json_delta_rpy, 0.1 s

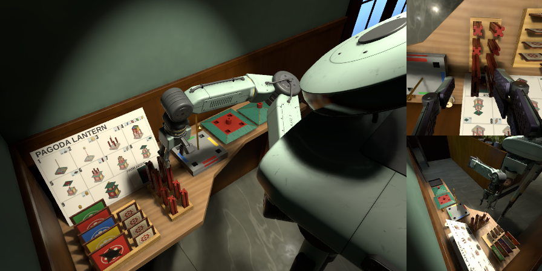R 608 67 242, 24 -2 -97, 8 100 0, 58. Base. Camera 56 422 889, 56 -50 -66, -69 -73 -4

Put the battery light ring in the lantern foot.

{"arm": {"position": {"x": 16.4, "y": -15.1, "z": -7.4}, "rotation": {"roll": -0.3, "pitch": -1.3, "yaw": -0.4}}}
